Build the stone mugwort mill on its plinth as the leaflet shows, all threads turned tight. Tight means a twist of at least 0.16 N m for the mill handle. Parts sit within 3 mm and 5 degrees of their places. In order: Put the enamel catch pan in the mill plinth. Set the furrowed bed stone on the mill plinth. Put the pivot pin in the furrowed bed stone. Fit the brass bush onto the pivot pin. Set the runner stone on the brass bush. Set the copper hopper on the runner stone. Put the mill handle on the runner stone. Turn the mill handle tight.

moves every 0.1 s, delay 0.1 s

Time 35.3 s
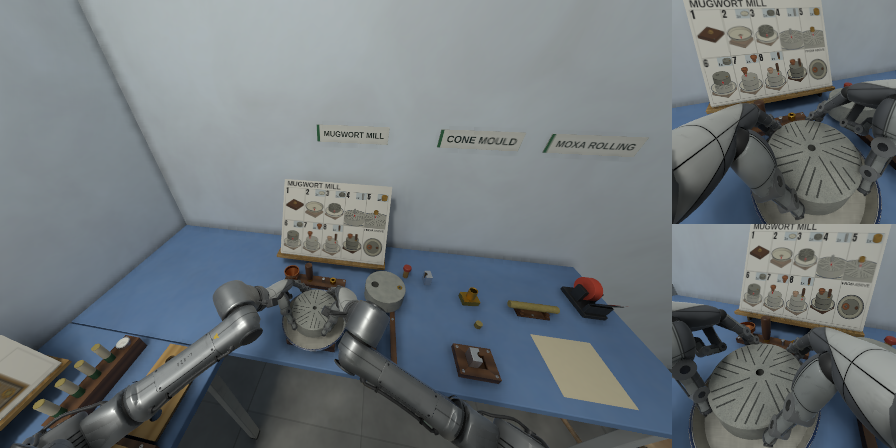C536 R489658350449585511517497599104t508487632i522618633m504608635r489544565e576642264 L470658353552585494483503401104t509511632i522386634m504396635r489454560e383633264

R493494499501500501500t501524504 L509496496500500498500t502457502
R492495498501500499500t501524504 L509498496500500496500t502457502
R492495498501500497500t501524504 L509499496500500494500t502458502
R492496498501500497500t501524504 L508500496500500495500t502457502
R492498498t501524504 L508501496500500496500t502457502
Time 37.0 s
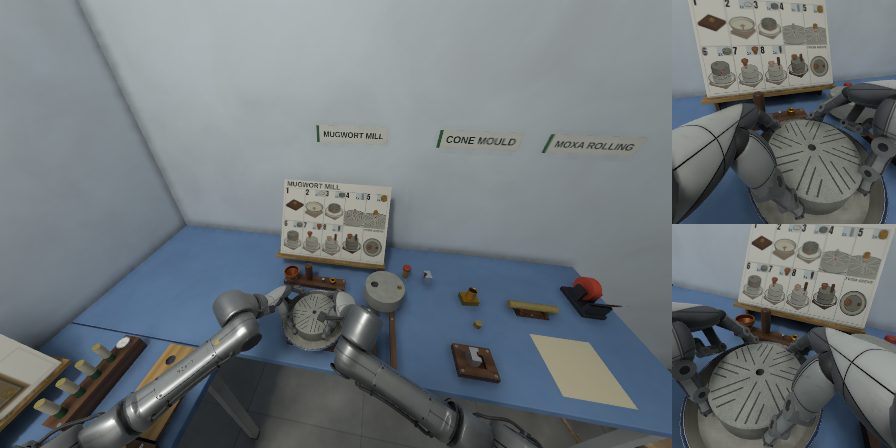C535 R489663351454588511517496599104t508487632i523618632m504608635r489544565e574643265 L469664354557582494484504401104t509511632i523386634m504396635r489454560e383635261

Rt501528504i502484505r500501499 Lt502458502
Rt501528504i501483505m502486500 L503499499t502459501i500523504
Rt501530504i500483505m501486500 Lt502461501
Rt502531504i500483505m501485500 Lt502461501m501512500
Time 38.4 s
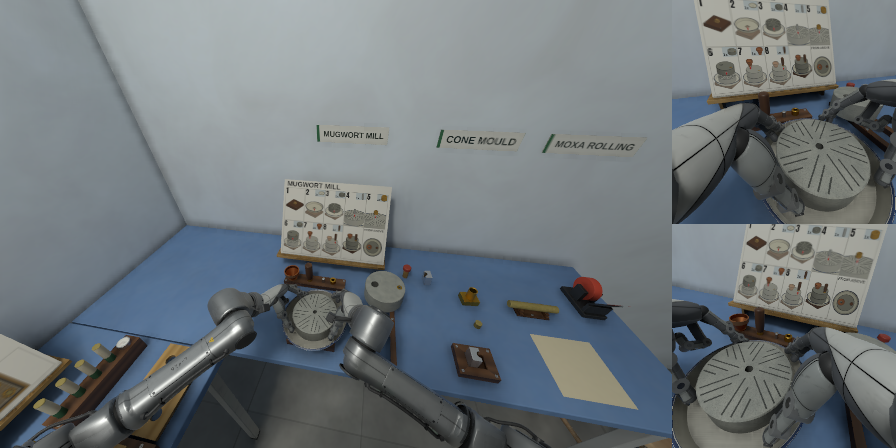C536 R495661349454588511517496599104t508488632i525616633m506613635r489544568e580642262 L465662354557582494484504401100t509510633i525389635m505397635r489454560e379631261

R511476497e511492508 L491476501m501492500r500503507
R509478498i500498501 L492478500i501497499r500501506
R506486499t500501500 L495485500m501498500r500500505
R502494499
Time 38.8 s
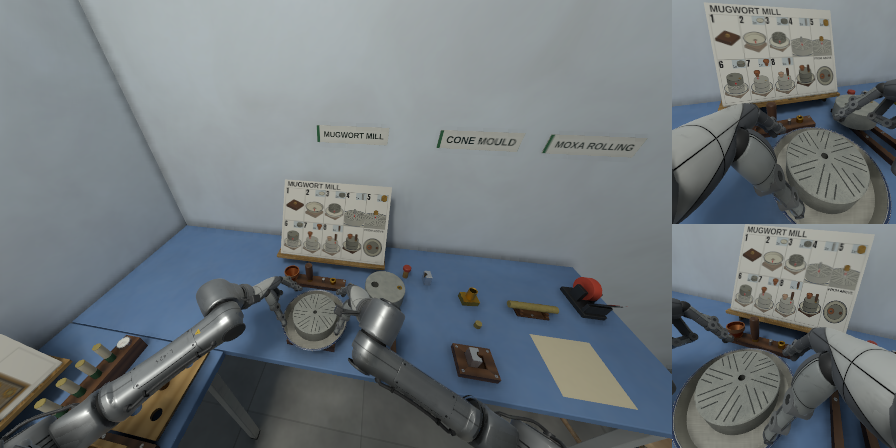C535 R499653349453588511517496599104t509489633i526612635m506613635r489543571e583640265 L461653355557582494484504401104t509510633i525391636m506388635r489457569e375627263

Lr500500502
Rr500500501
R501499499
hold
L501499499
R502499499 L503499499
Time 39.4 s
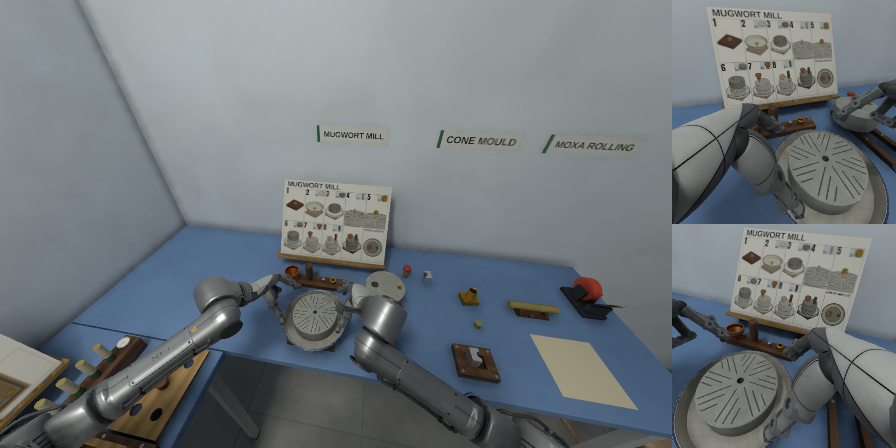C535 R499652349454588511517496599104t509490633i526613635m506613635r489543572e583640265 L461653355557582494484504401104t509510633i525390636m507387635r489456571e375627263

R503499499
hold
hold
R500498498t500502501i500499501m501499501 L500499499
R500491499t501507501i500495500m501495500 L498498499501502502500
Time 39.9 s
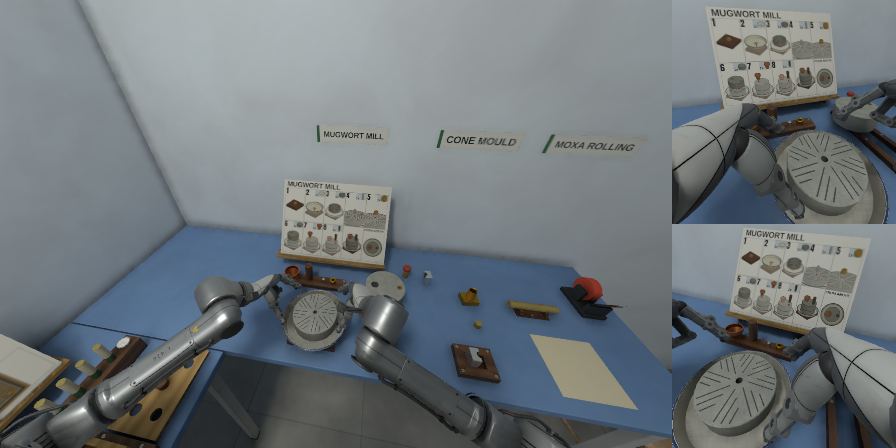C535 R500652349454588511517496599104t509490633i526613635m506613635r489543572e584640265 L461653355557582494484504401104t509510633i525390636m507387635r489456571e375627263

R499485502500500499500t502511501i500492501m500492500 L496497499503503503500
R494486516500500494500t502512500i500491500m500490500 L493495498505505505500
R488490532500501490500t502510500m500490500 L490494498506508507500
R484496543500501486500t502510500m500489500e473476548 L488493499508510508500
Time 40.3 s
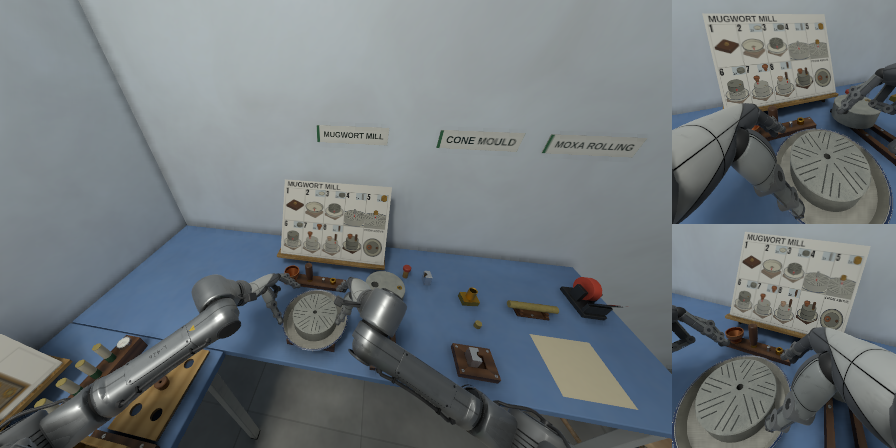C535 R498647354459590511517495599083t511503634i525600637m507603635r489543572e578636275 L458652355551586495478508403104t509510633i525390636m507387635r489456571e370622265

R482501548501501484500t502510500i500497499m500489500e469472549 L487492499509510509500
R482503550501502483500t502510500i500493499m500489500e464469545 L486491497509511509500
R482503550501502484500t502510500i500490499m500490500e459467541 L486491496508511509500
R482504549501501484500t502510500i500490500m500490500e456465536 L486492497508511509500
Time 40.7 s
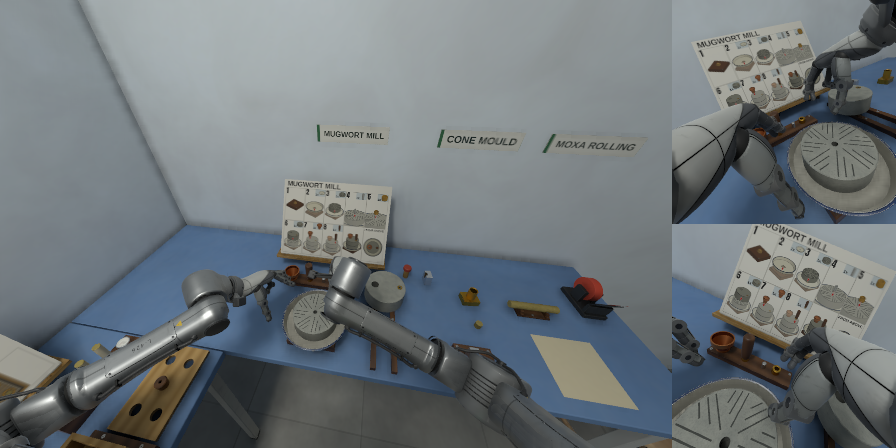C536 R491649375481598511517492598061t513515634i525595635m507589635r489543572e564623294 L452649354539592500461516409104t509510633i525390636m507387635r489456571e363612265

R483508547501501484500t501509500i500490500m500489500e453466530 L487492497509511510500
R488517534502501489500t501508500i500490500m500489500e462477517 L487492497509511510500
R494525518502501494500t501508500i500489500m500489500e478487508 L486493497508511509500
R499524506t501507500i500489500m500495500e492492505 L488493497508509508500
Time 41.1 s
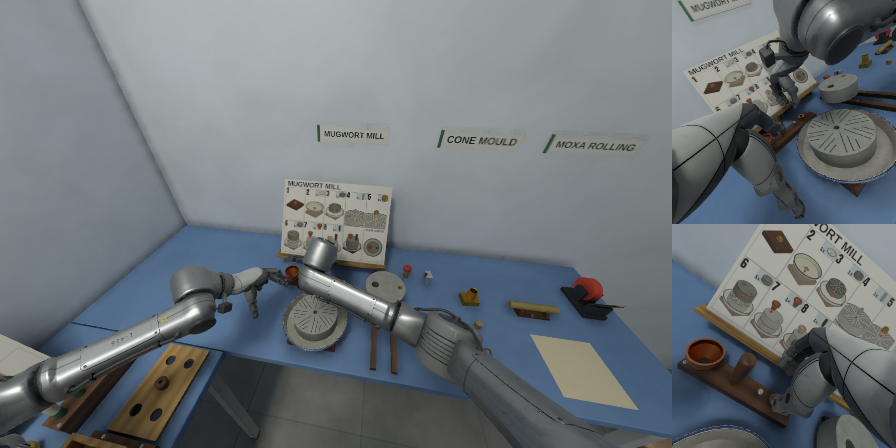C536 R486653391499599511516489598039t514525634i525583635m507576635r489543572e550613302 L446647354527596506446520418104t509510633i525390636m507387635r489456571e359605266

R502518501t500502500i500490500m500496500e497498502 L490494497507508507500
R502511499t500502500i500496500 L493495497505506506500
R501507499t500499500i500501500m500499500 L495496498503504504500
Rt501508498i500497499m500496498r500500498 L497497499502503502500
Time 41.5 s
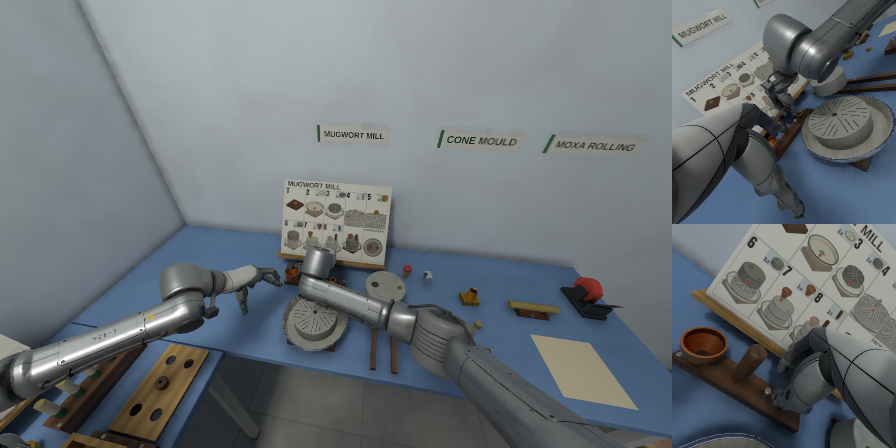C536 R485662393502599512517487598024t515531634i525571635m507569635r489543572e548612303 L441644354517598514434521428104t509510633i525390636m507387635r489456571e354596266

Rt500500501i500499500m500499500r500500499 L498498499501502501500
Rt500502500i500499500m500499500 L499499499501501501500
Rt501510497i499495499m500496499r500500498
Rt500499500i500499500m500501500r500500501
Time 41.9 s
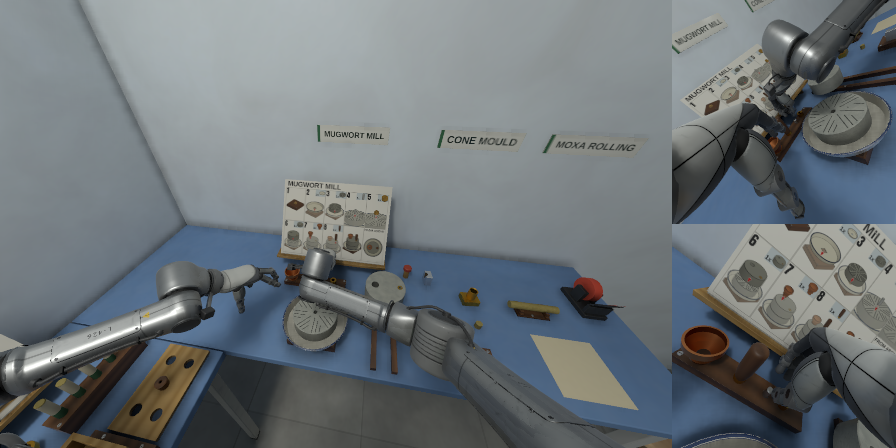C536 R485663393501599513517487598020t516533634i525570635m507568635r489543570e548612303 L439644354516598515431522430104t509510633i525390636m507387635r489456571e353594266

hold
R501500499
R500507498
R500514498e496499501
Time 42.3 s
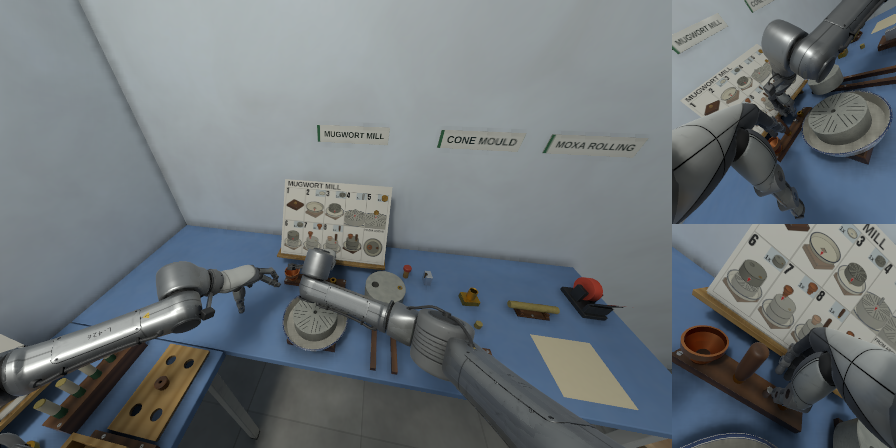C536 R485663393501599513517487598021t516532634i525569635m507568635r489543571e548613303 L439644354516598515431522430104t509510633i525390636m507387635r489456571e353594266

R500517498e498496503
R501516498e496497501
R501510498e495500499
L501499498
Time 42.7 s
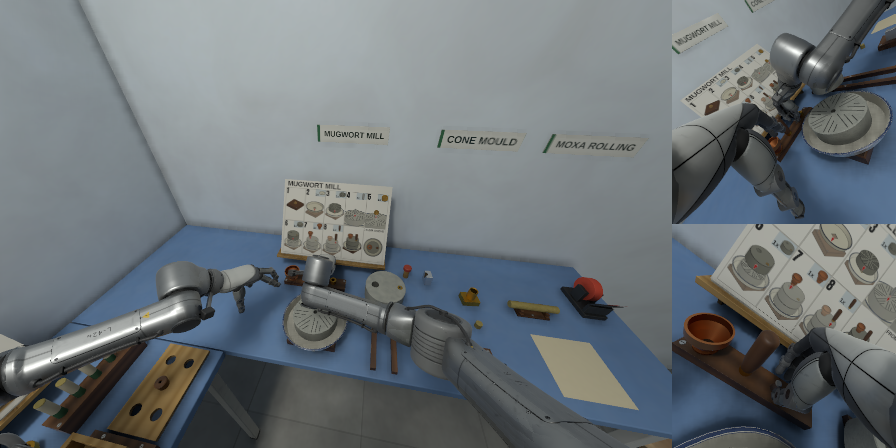C536 R485671393502599513517487598021t515532634i525569635m507569635r489543571e547612303 L439644354516598515432522430104t509510633i525390636m507387635r489456571e353594266

hold
hold
Rt500501500m500499500
Rt501504500i500496500m500496500
hold
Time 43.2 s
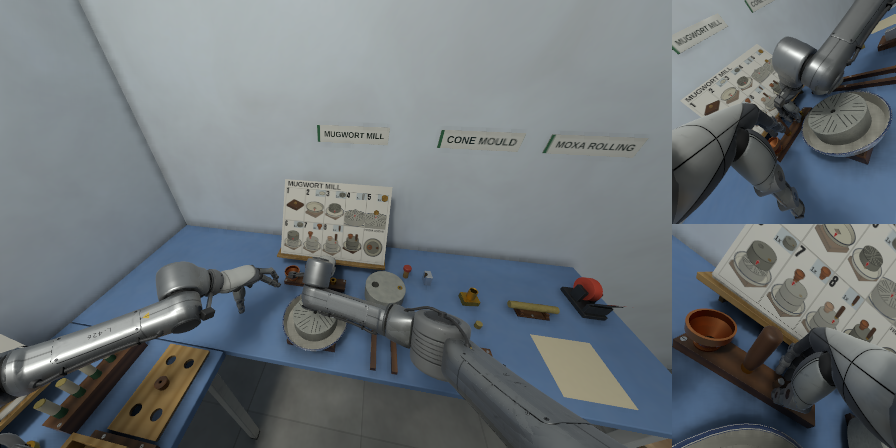C536 R485671393501599513517487598020t516532634i525569635m507568635r489543571e547612303 L440644354516598515432522430104t509510633i525390636m507387635r489456571e353594266

Rt501504500i500496500m500496500
Rt501504500i500496500m500496500
Ri500496500m500496500
Rt501504500i500496500
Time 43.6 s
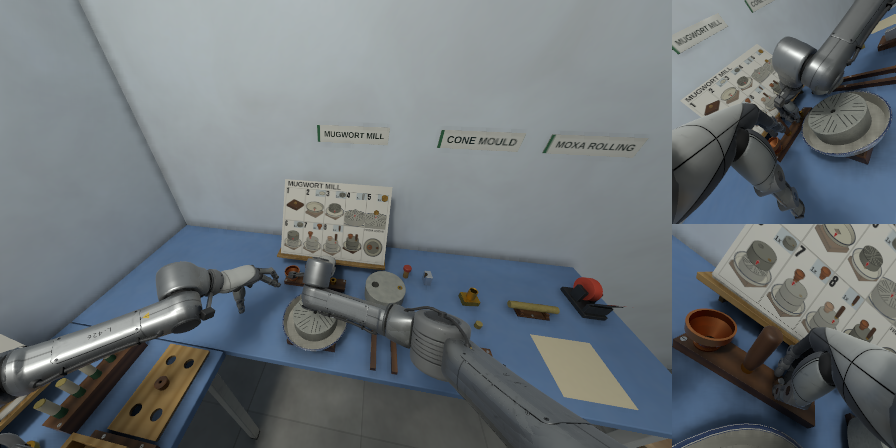C536 R485671393501599513517487598008t517538634i525563635m507562635r489543571e547612303 L440644354516598515432522430104t509510633i525390636m507387635r489456571e353594266

Ri500499500r500500499
Rt500507498i499498499m500497499r500500497
Rt501509497i499496498m500496498
R501498499t500508497r500500497
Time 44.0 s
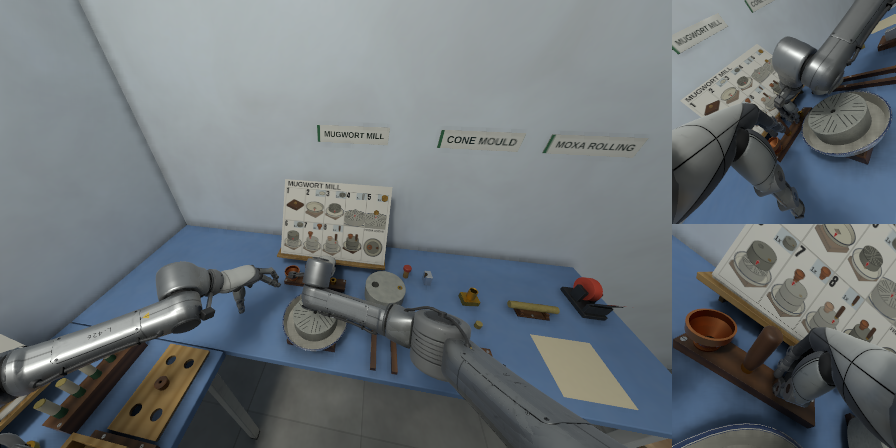C536 R485671393501599513517487598004t517541634i525562635m507561635r489543569e547612303 L440644354516598515432522430104t509510633i525390636m507387635r489456571e353594266

R501491499t500508497i499495498m499495498r500500497
R501483499t500508498i499495499r500500497
R501474499t500508498m500496499r500500497
R501466498t500508498m500498500r500501497
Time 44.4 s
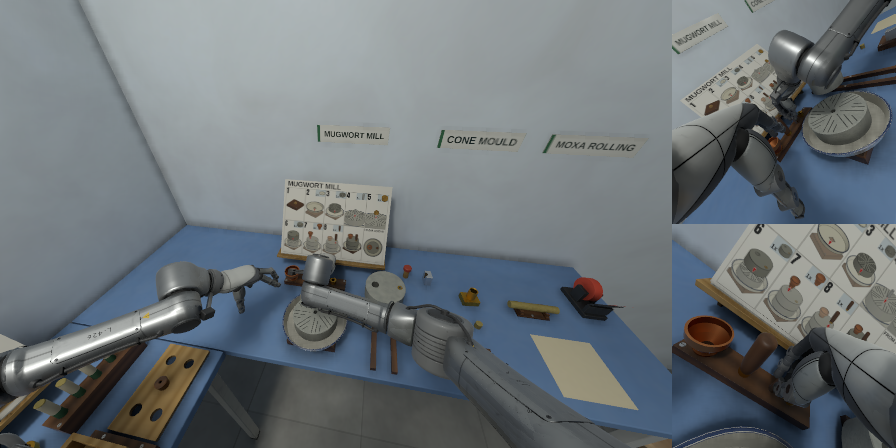C536 R485665393501599513517487598003t517541634i525562635m506558634r489543565e549611304 L440644354516598515432522430104t509510633i525390636m507387635r489456571e353594266

R500458495t500508497i499494498m500498499r500501497
R500455489t500509497m500497499r500501497e510487509
R498465474t500508498r500501498e512495504
R496479459t500508498e512507496
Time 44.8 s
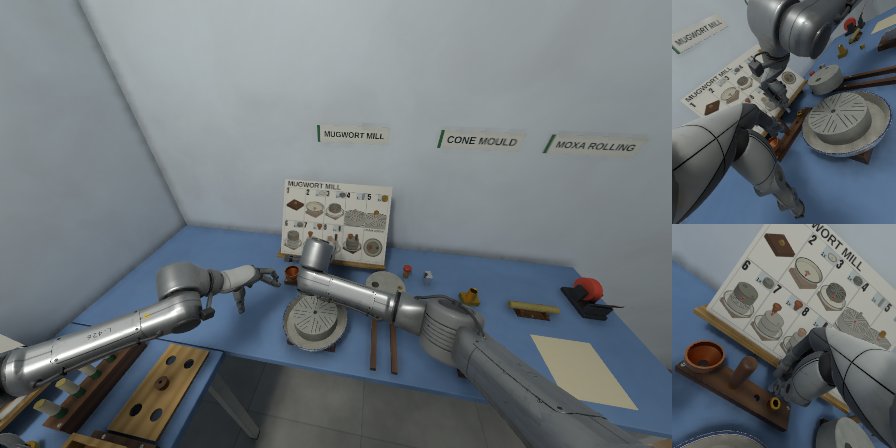C536 R485648387501599513517487598003t517541634i526561635m507559635r489545561e555608306 L440644354516598515432522430104t509510633i525390636m507387635r489456571e353594266

R496491451t500508497r500502499e509515490
R496498448t500507498i499495499m500498499e507517488
R495500448499500499500t499506498i499496499m500499499
R495500450t499505498r500500501
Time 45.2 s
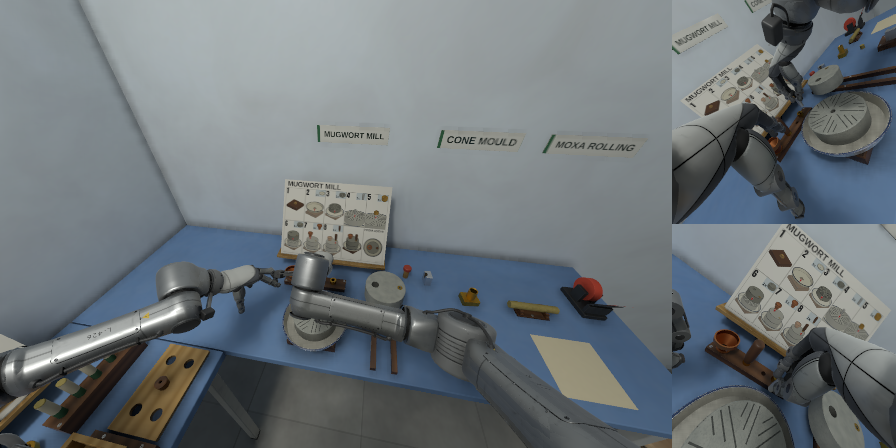C536 R483646369501599514517486598003t517541634i526561636m507559635r489547560e559613303 L439644354516598515432522430104t509510633i525390636m507387635r489456571e353594266

R495501456t499505499i499497499m500499500r500499502
R497503465t499504499
R498506476t499506498i499496498e499507494
R499508487t499505498
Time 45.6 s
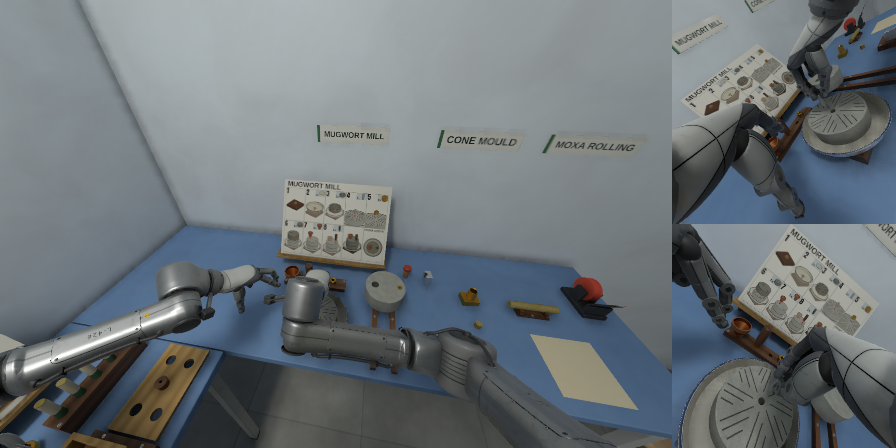C535 R481647352502599513516487598003t517541634i525561636m507559635r489546562e559621297 L439644354516598515432522430104t509510633i525390636m507387635r489456571e353594266

R500508494t499503499i500497499m500500499r500499501
R500505497t499504499m500499499r500499502
R501502499t499508498i499495499m500498499r500500501
R501500499t499509497i499494498m500497499r500501499
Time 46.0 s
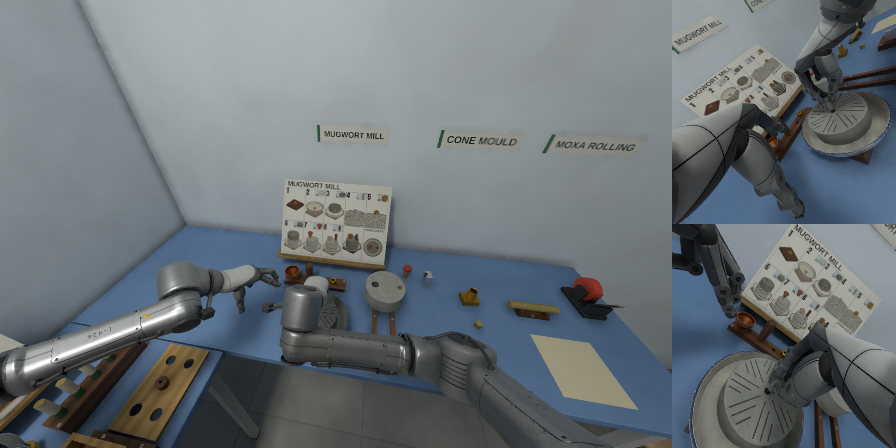C536 R481649351502599513516487598004t517540634i526561635m507559635r489545564e559622296 L439644354516598515432522430104t509510633i525390636m507387635r489456571e353594266

Rt499508497r500501498
Rt499507498i499496498m500498499r500501498
Rt499505499i499497499m500499500
R500501499t499506499i499496499
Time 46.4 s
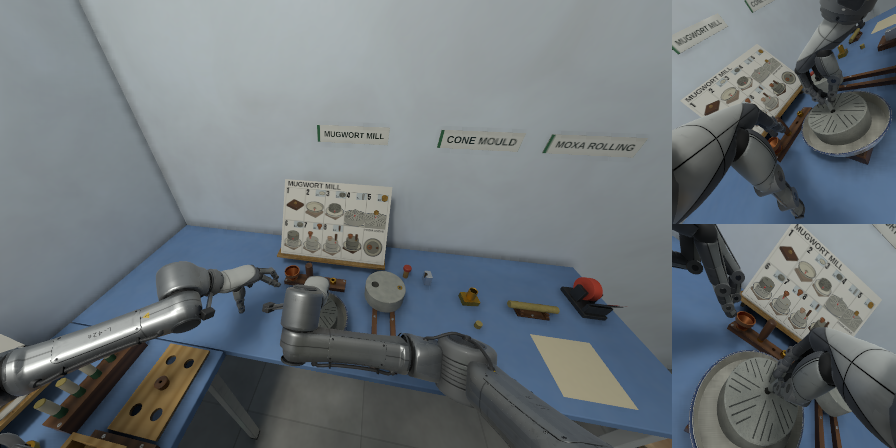C536 R481650351502599512516487598003t517541634i526561635m507559635r489546562e559622296 L439644354516598515432522430104t509510633i525390636m507387635r489456571e353594266

R500503499t499506498r500499501
R500504498t499505498i499496499
R500505498t499503499i499497499r500499502
R501505499t499502499m500499499r500499503
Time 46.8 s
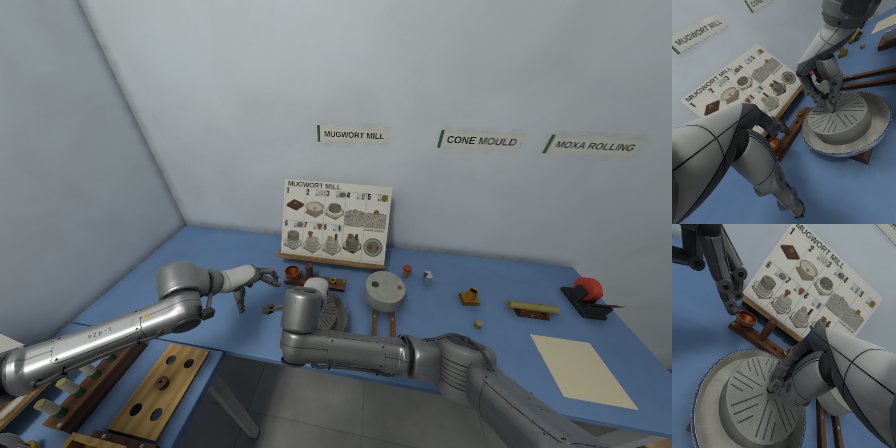C536 R480652351502599512516487598003t517540634i526561636m507559635r489545563e559622295 L439644354516598515432522430104t509510633i525390636m507387635r489456571e353594266

R501504499t499502499i499498499r500499503
R501504499t499502499m500501500r500499503
R501505499t499505499i499497499m500500501
R501505499t500508498i499495499m500498500
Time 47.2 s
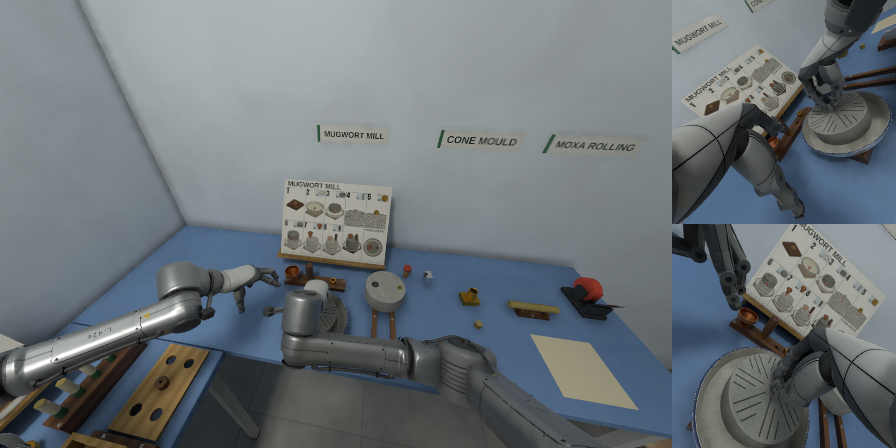C536 R480654351502599512516487598004t517540634i526561635m507559635r489544566e559623294 L439644354516598515432522430104t509510633i525390636m507387635r489456571e353594266

R501504499t500510497i499494498m500496498r500501497
R501504499t500508497i499495498m500497498
R501504499t499505498i499496498m500499499
Rt499504499i499497499
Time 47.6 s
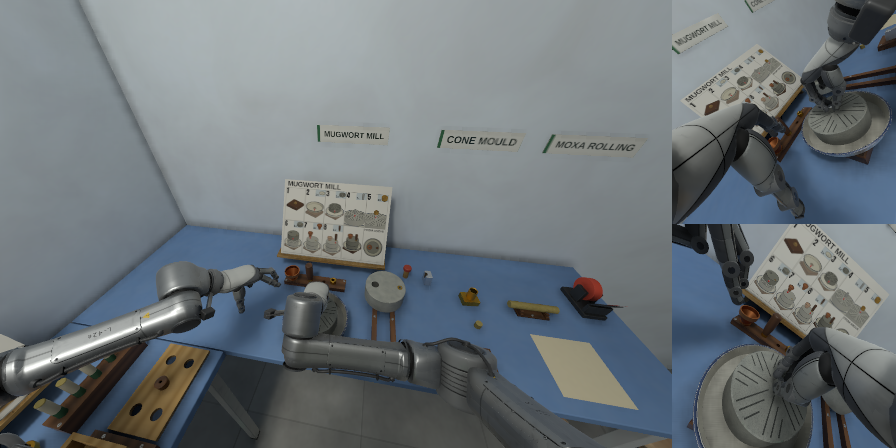C536 R480656351502599512516488598003t517541634i526561635m507559635r489545564e559624293 L439644354516598515432522430104t509510633i525390636m507387635r489456571e353594266

Rt499505499i499496499
Rt500508498i499495499m500497499
Rt500508497r500501498
Rt500505499i499497499m500498500r500501499
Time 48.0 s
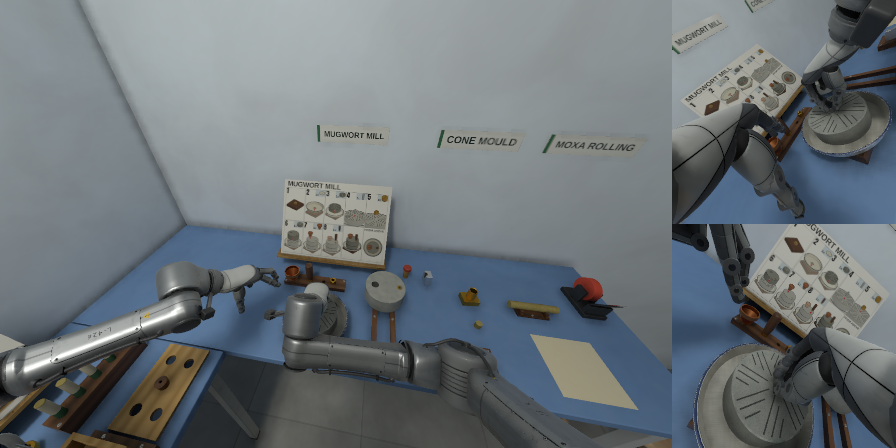C536 R480656351502599512516487598003t517541634i526561636m507559635r489545563e559624293 L439644354516598515432522430104t509510633i525390636m507387635r489456571e353594266

Rt500501500i499499500m500499500r500500501
Rt500499500i500501500m500501500
Rr500499501
Rt500499500i500501500m500502500
